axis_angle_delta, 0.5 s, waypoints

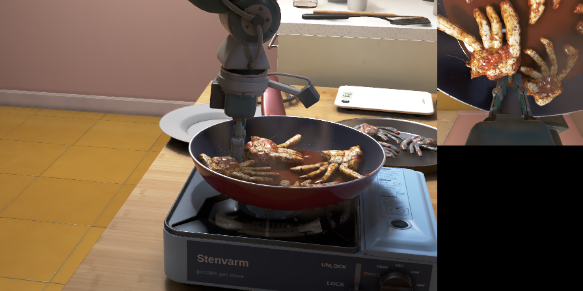R 491 303 124, -6 -1 -100, 20 -98 -1, 11. Camera 741 -532 477, -29 88 -36, 95 32 1

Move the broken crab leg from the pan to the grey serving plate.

position: 0.1 0.0 4.9; rotation: -0.62 -0.48 0.62 0.9; gripper: 0.8
